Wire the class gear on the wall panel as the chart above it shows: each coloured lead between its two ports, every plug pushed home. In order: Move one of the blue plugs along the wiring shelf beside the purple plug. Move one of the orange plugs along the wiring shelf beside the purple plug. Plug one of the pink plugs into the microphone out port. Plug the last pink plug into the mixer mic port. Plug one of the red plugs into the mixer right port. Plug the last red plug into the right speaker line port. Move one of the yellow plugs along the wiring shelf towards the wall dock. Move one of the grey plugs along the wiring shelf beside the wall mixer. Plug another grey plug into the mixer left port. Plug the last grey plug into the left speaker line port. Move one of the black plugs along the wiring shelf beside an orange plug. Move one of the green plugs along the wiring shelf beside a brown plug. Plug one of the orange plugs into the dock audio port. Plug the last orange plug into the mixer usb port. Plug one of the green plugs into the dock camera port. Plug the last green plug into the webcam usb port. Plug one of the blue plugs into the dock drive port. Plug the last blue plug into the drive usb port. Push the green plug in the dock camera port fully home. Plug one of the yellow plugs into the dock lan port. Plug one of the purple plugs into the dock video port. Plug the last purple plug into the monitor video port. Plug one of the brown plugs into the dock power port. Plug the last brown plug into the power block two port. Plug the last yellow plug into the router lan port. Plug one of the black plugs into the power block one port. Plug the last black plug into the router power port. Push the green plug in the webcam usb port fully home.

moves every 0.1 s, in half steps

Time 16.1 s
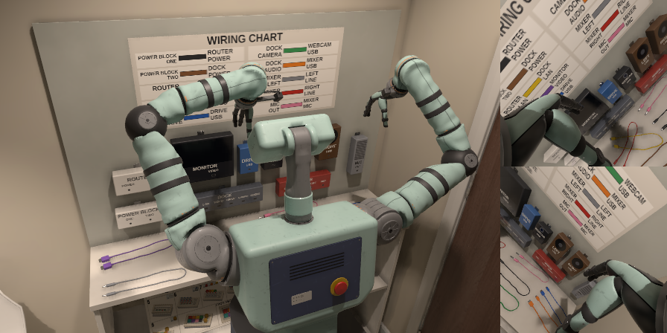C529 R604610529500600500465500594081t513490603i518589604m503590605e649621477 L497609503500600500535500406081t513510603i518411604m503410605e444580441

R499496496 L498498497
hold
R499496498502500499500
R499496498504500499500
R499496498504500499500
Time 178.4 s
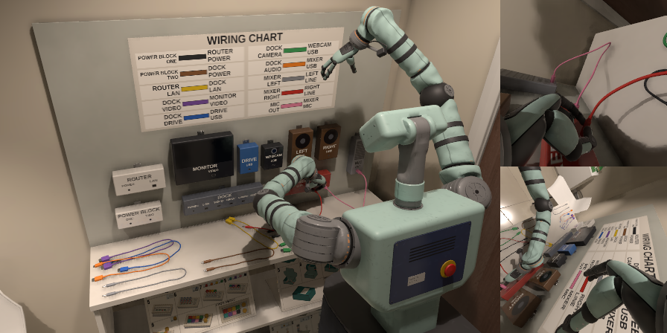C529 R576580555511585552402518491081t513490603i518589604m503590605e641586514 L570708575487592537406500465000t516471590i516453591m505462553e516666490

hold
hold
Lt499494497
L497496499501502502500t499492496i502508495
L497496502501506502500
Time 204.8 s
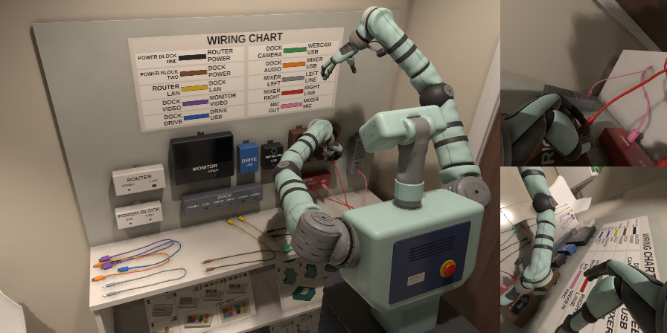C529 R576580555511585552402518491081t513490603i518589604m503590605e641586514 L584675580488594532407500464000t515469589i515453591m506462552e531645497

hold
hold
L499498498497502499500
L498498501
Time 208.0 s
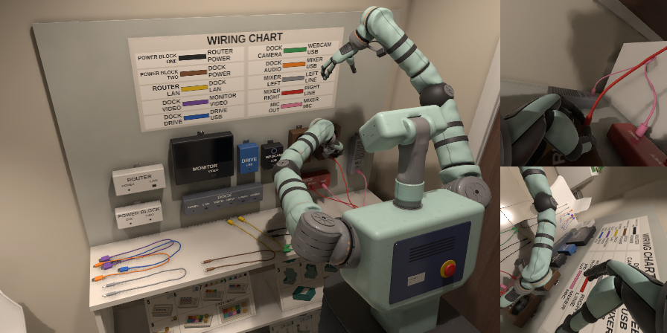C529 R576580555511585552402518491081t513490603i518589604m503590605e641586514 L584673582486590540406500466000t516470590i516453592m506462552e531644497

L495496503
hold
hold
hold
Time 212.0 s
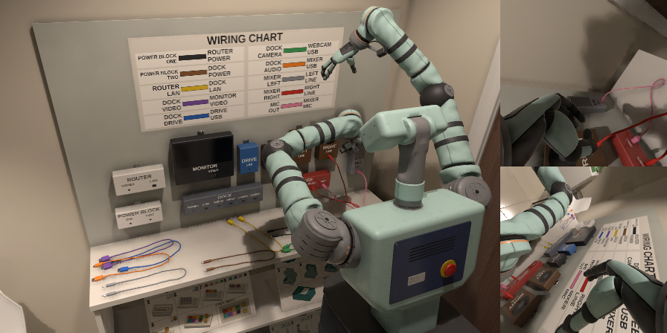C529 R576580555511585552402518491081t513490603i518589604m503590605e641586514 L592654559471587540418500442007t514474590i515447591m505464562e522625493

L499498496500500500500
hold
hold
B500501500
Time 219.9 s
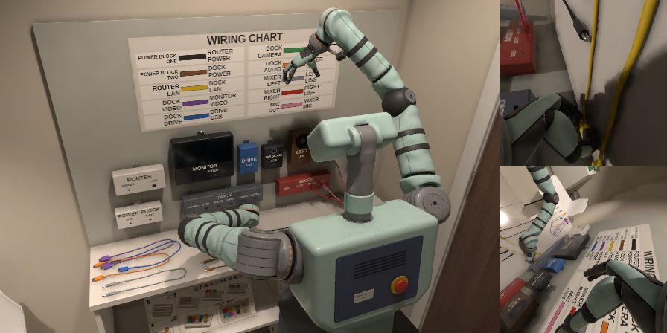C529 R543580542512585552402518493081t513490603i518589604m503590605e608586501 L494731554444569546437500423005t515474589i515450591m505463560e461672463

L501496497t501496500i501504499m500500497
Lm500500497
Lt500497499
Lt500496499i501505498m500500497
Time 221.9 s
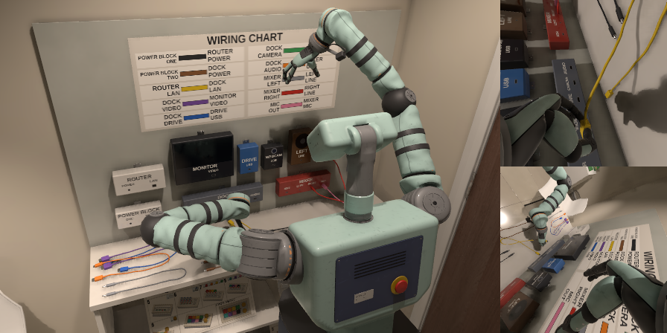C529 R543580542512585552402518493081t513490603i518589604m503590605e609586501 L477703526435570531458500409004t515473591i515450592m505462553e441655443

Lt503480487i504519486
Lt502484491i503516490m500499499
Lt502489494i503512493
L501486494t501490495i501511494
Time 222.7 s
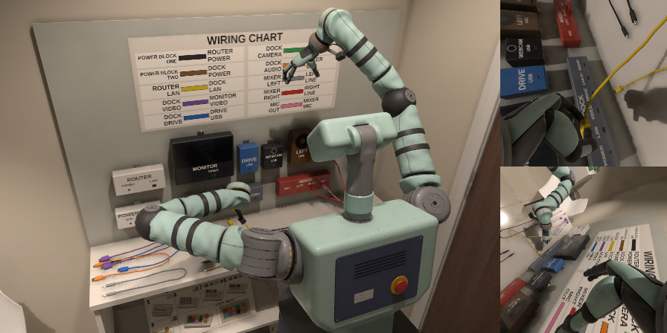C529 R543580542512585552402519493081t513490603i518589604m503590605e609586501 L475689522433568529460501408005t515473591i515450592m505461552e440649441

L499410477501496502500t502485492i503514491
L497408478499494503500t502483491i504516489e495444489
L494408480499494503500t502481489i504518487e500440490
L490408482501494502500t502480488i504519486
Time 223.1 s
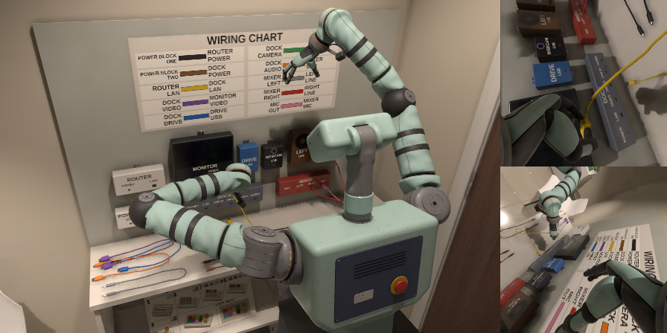C529 R543580542512585552402519493081t513490603i518589604m503590605e608586501 L474669518431567527463501407004t516473591i515450592m505462553e439637438

L484408484502492503500t502479487i505520485
L481410486501490504500t501482490i504517488
L478410489499490503500t500486493i503514491m500499499
L476410490501492502500t500489494i502511493
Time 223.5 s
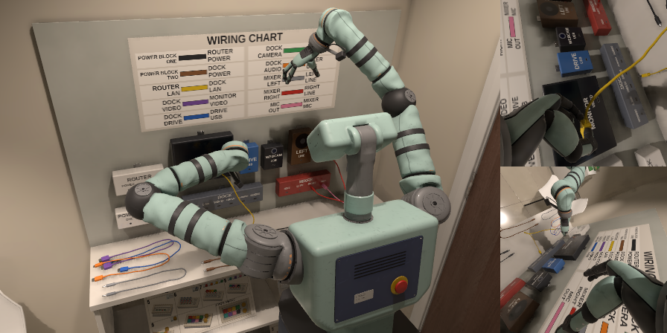C529 R543580542512585552402519493081t513490603i518589604m503590605e608586501 L470652515428566524469500405005t516473591i515450592m505462553e439627434

L475410488501492502500
L472412488499490503500t501487493i503513492
L465416488499490503500t501484492i503515490m500501501
L459418487501490502500t501482490i504517488
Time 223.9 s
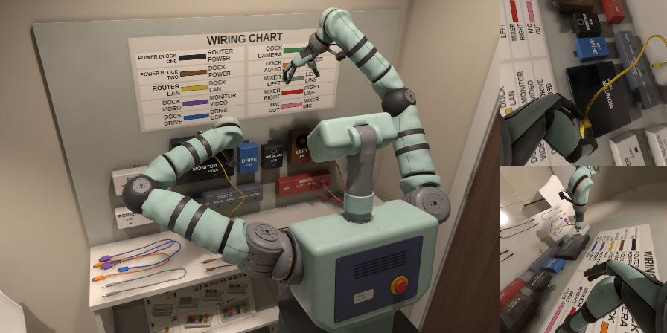C529 R543580542512585552402519493081t513490603i518589604m503590605e608586501 L461631513426565518476500403005t516473591i515450592m505462552e440619430

L452422487501488502500t501481489i504518487
L448426485501488502500t502479487i504520485
L445428484501490502500
L444428485501490502500
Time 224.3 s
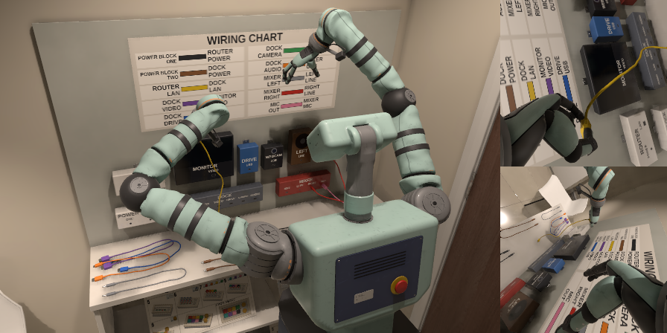C529 R543580542512585552402519493081t513490603i518589604m503590605e608586501 L450617510425565513483500401004t515473591i515450592m505462553e440615426

L445428484500490500500
L447432486500490500500
L449440486499492503500
L458448488501494502500
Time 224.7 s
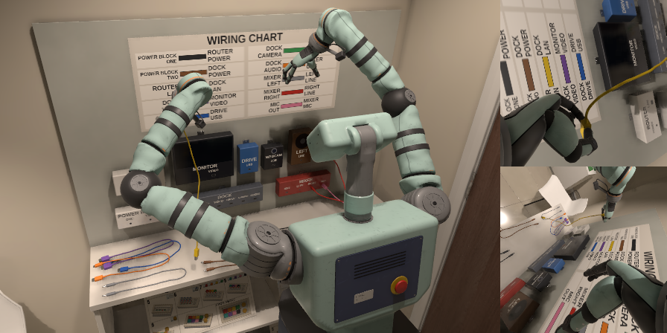C529 R543580542512585552402519493081t513490603i518589604m503590605e608586501 L436602507424565507490500400004t515473591i515450592m505462553e441612426

L466458489501496502500
L478470493501496502500
hold
Lt502480488i504519486
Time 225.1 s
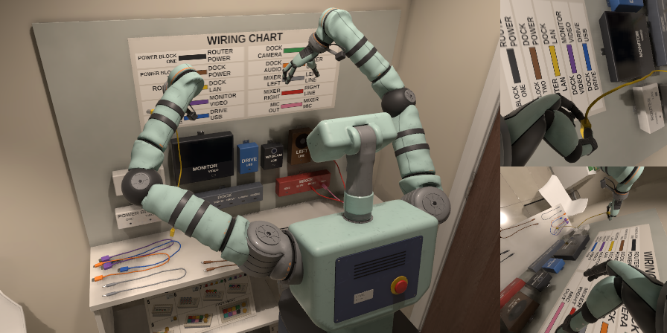C529 R543580542512585552402519493081t513490603i518589604m503590605e608586501 L432597506424565506493500400004t515473591i515450592m505462553e442611426

L503496498t501484491i503516489m500499499
Lt500488494i502512492
Lt500490495i502511493
hold
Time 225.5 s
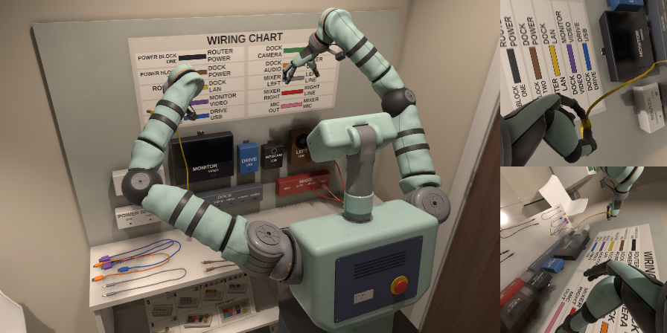C529 R543580542512585552402519493081t513490603i518589604m503590605e608586501 L432597506424565506493501400005t514473590i518450592m505461552e442611426

hold
hold
hold
hold
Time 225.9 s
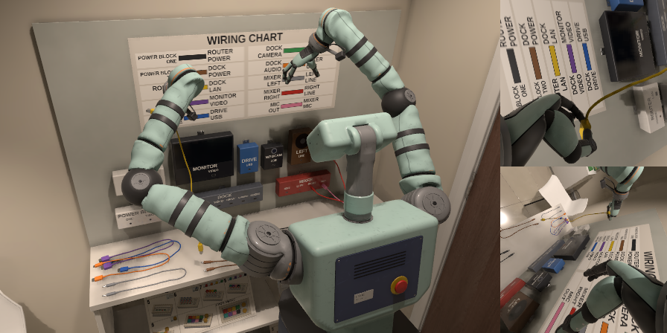C529 R543580542512585552402519493081t513490603i518589604m503590605e608586501 L432597506424565506493501400005t514474591i516451592m505461552e442611426

hold
hold
hold
hold
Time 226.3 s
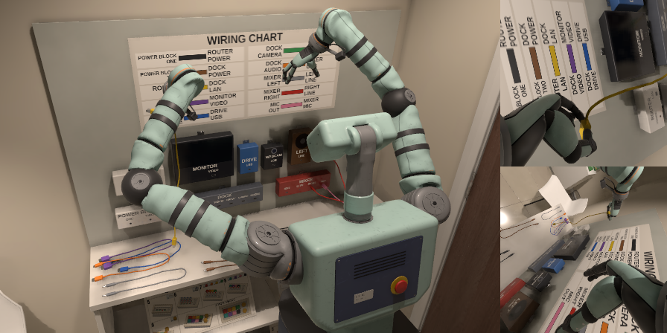C529 R543580542512585552402519493081t513490603i518589604m503590605e608586501 L432597506424565506493501400005t514474591i516451592m505461552e442611426

hold
hold
hold
hold
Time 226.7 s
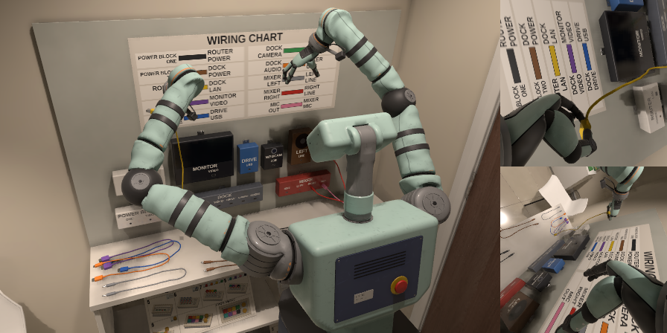C529 R543580542512585552402519493081t513490603i518589604m503590605e608586501 L432597506424565506493501400005t514474590i516451592m505461552e442611426

hold
hold
hold
hold
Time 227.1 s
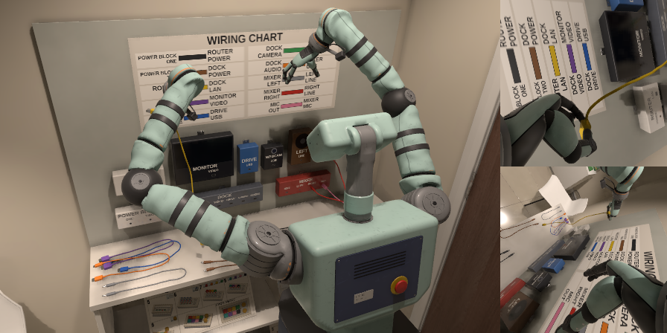C529 R543580542512585552402519493081t513490603i518589604m503590605e608586501 L432597506424565506493501400005t514474590i516451592m505461552e442611426

hold
hold
hold
hold
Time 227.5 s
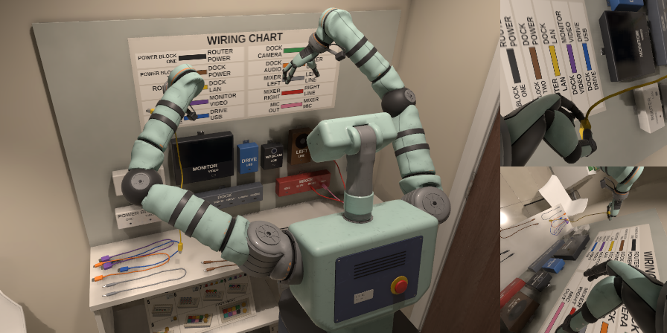C529 R543580542512585552402519493081t513490603i518589604m503590605e608586501 L432597506424565506493501400005t514474591i516451592m505461552e442611426

hold
Lt503490495i502510494m500501501
hold
hold
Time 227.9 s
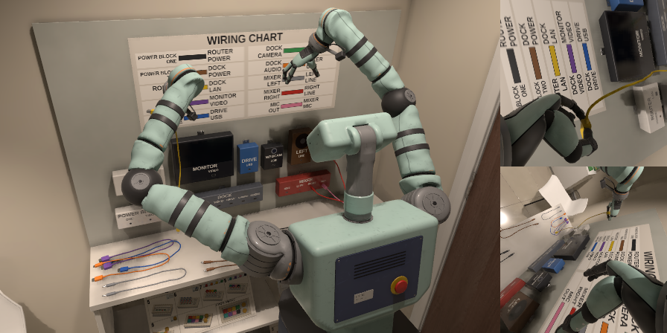C529 R543580542512585552402519493081t513490603i518589604m503590605e608586501 L432597506424565506493501400005t515474590i517451592m505462553e442611426

hold
hold
hold
hold
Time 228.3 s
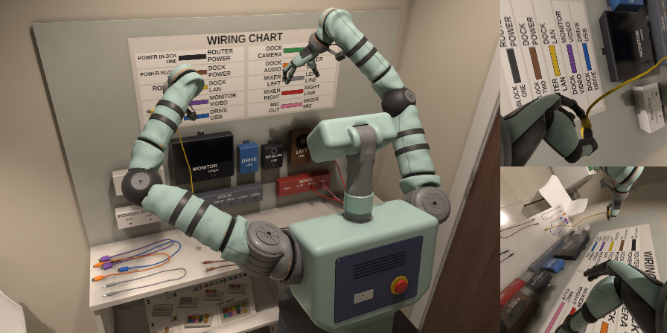C529 R543580542512585552402519493081t513490603i518589604m503590605e608586501 L432597506424565506493501400005t515473590i518451592m505462553e442611426

hold
hold
hold
hold
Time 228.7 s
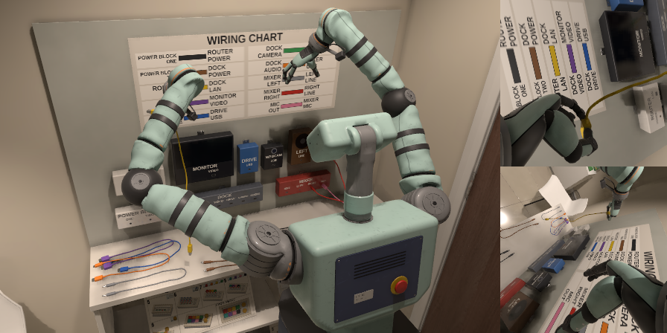C529 R543580542512585552402519493081t513490603i518589604m503590605e608586501 L432597506424565506493501400005t515473590i518451592m505462553e442611426

hold
hold
hold
hold
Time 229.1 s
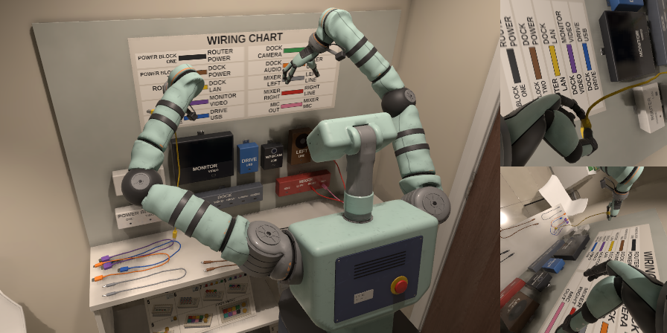C529 R543580542512585552402519493081t513490603i518589604m503590605e608586501 L432597506424565506493501400005t515473590i518451592m505462553e442611426

hold
hold
hold
hold
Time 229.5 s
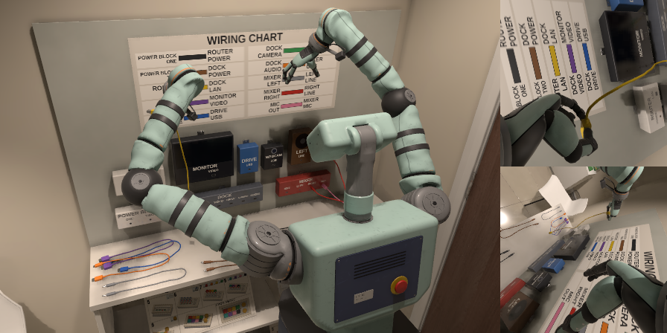C529 R543580542512585552402519493081t513490603i518589604m503590605e608586501 L432597506424565506493501400005t515473590i518451592m505462553e442611426

hold
hold
hold
hold
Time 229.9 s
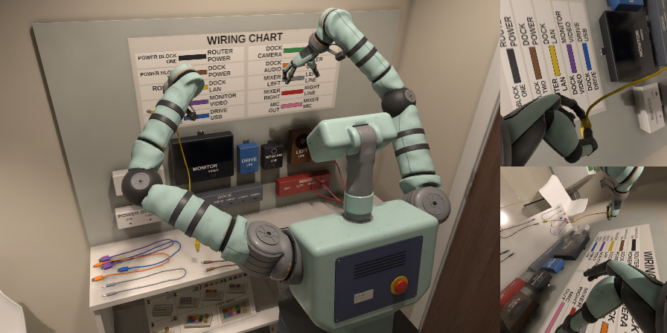C529 R543580542512585552402519493081t513490603i518589604m503590605e608586501 L432597506424565506493501400005t515473590i518451592m505462553e442611426

hold
Lt503490496
hold
hold
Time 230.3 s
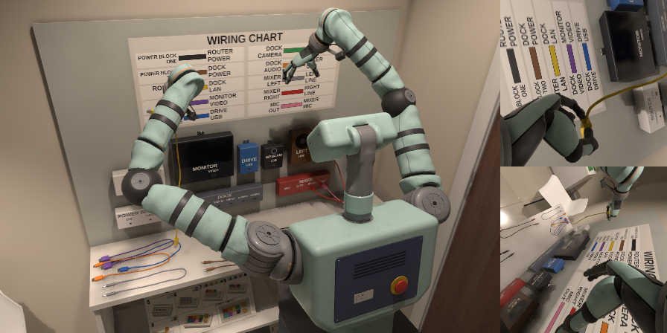C529 R543580542512585552402519493081t513490603i518589604m503590605e608586501 L432597506424565506493501400005t516474590i518451592m505462553e442611426

hold
hold
hold
hold
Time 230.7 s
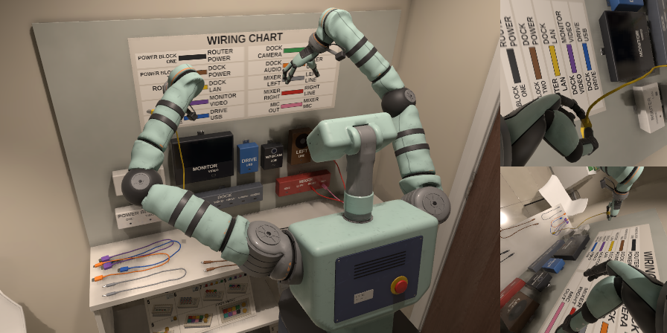C529 R543580542512585552402519493081t513490603i518589604m503590605e608586501 L432597506424565506493501400004t517473590i518451592m505462553e442611426

hold
hold
hold
hold
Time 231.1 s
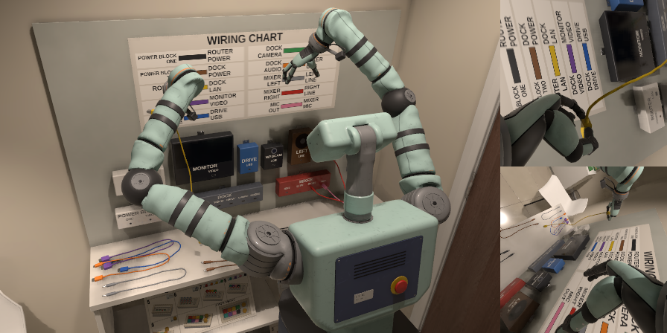C529 R543580542512585552402519493081t513490603i518589604m503590605e608586501 L432597506424565506493501400004t517473590i518451592m505462553e442611426

hold
hold
hold
hold
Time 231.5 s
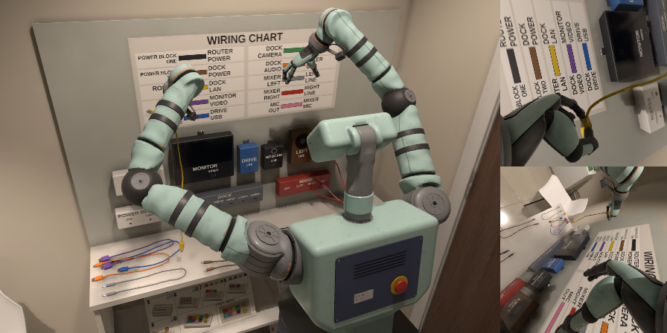C529 R543580542512585552402519493081t513490603i518589604m503590605e608586501 L432597506424565506493501400004t517473590i518451592m505462553e442611426

hold
hold
hold
hold
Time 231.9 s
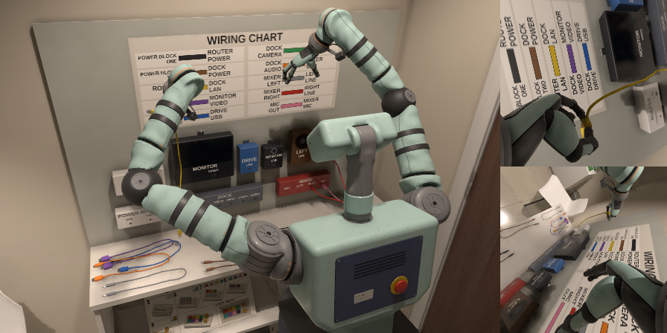C529 R543580542512585552402519493081t513490603i518589604m503590605e608586501 L432597506424565506493501400004t517473590i518451592m505462553e442611426

hold
hold
hold
hold
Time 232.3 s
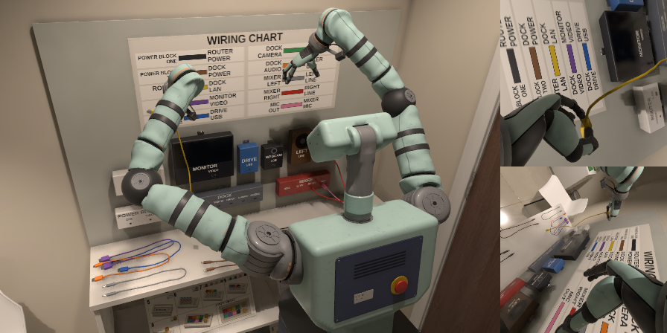C529 R543580542512585552402519493081t513490603i518589604m503590605e608586501 L432597506424565506493501400004t517473590i518451592m505462553e442611426

hold
hold
hold
hold
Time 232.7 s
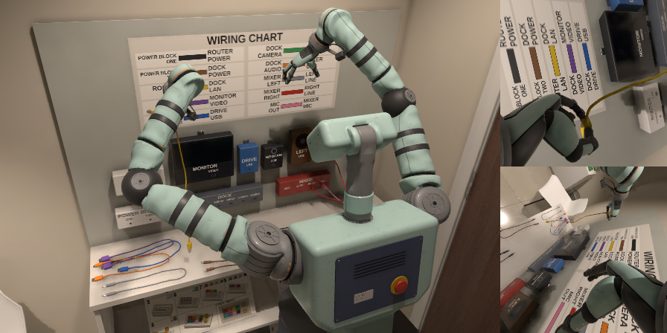C529 R543580542512585552402519493081t513490603i518589604m503590605e608586501 L432597506424565506493501400004t517473590i518451592m505462553e442611426

hold
hold
hold
hold
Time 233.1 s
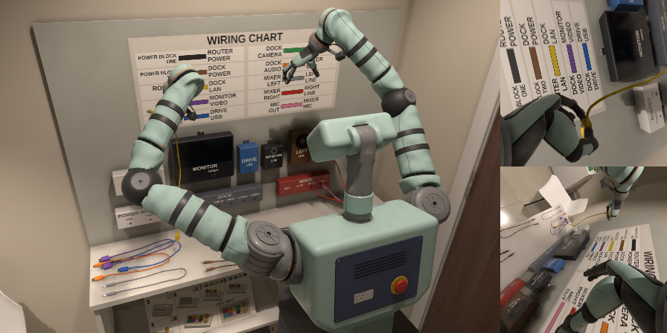C529 R543580542512585552402519493081t513490603i518589604m503590605e608586501 L432597506424565506493501400004t517473590i518451592m505462553e442611426

hold
L511508502
L521520505499502503500
L530530508
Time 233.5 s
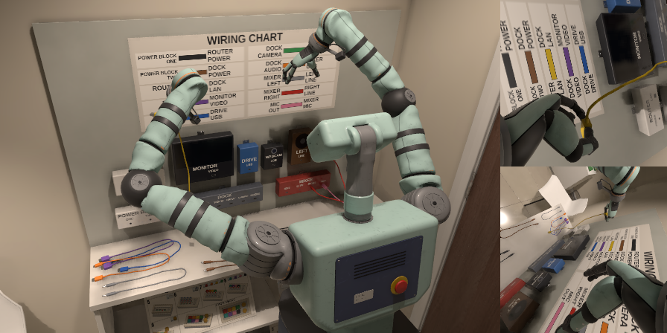C529 R543580542512585552402519493081t513490603i518589604m503590605e608586501 L434600507423564506492500400004t517473590i518451592m505462553e442612426

L540536512t502488495i500513492
L557538516t502486493i500514490
L571536519t502483492i501516489
L578536522t503481490i503517488
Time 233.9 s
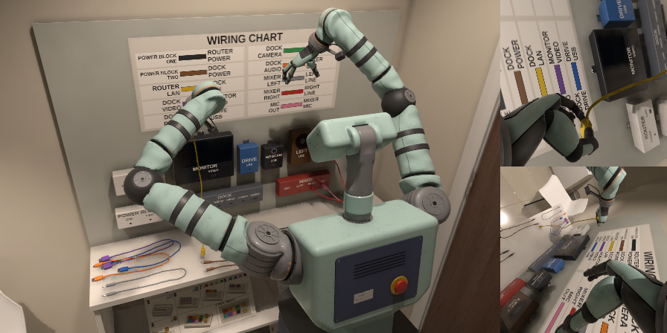C529 R543580542512585552402519493081t513490603i518589604m503590605e608586501 L447610511423563506492500400005t517473591i516451592m505462553e442613429

L578538522t503479488i503519486
L571544519499498498500t503478487
L566550518
L563554517501496497500
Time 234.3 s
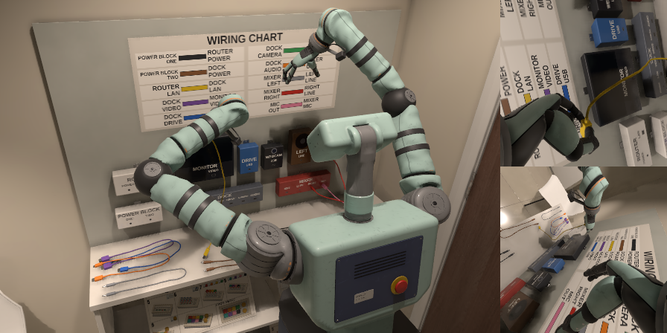C529 R543580542512585552402519493081t513490603i518589604m503590605e608586501 L460619515423564505493500400004t518473591i515451592m505462553e445612438

L562556516501496497500
L562558516499494498500
L560558517499494498500
L557560519501492497500
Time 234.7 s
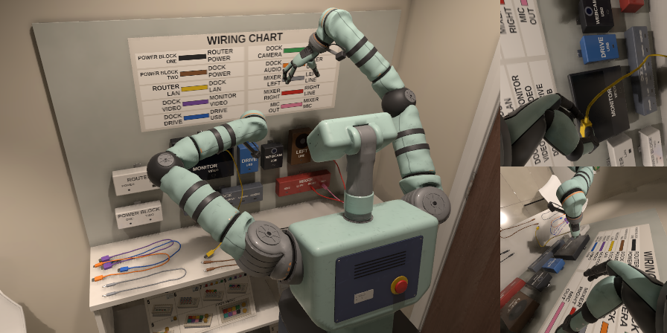C529 R543580542512585552402519493081t513490603i518589604m503590605e608586501 L474633519424565502498500400004t518473591i515451592m505462553e451612447

L554562521499492496500
L554562521499490496500
L551562521502488496500
L546566522501488497500
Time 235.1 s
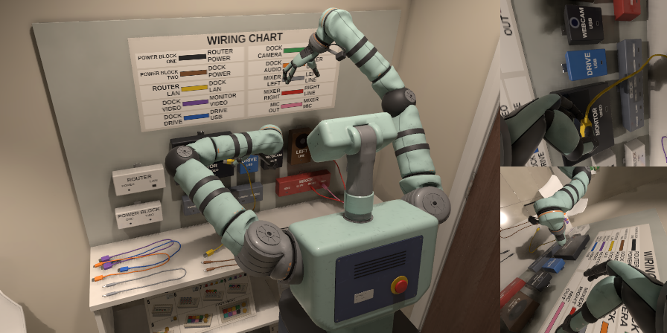C529 R543580542512585552402519493081t513490603i518589604m503590605e608586501 L486650525426567495507500400003t518472591i515451592m505462553e459614459

L539570522501488497500
L526574521502486496500t501480487
L514578520502486496500
L502580518501486497500
